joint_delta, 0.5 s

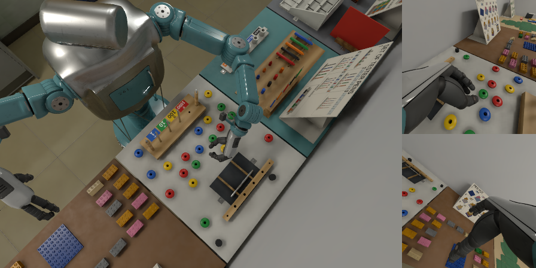R joints 30 114 25 105 113 -88 24, 394 -408 1218, 0 0 -100, 100 0 0, 96, tips 15 -12 123, 21 106 124, 4 106 125. L joints 90 31 -72 75 106 -66 22, 573 61 943, -49 -44 -75, -82 53 23, 13, tips 15 -33 124, 21 -60 126, 4 -61 125. Torso joints 219. Base. Camera 709 -135 1882, -22 21 -95, 68 73 1

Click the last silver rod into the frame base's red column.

R500499499501499500500500 L568484398555268599714501t500500500m500499500 B500500500
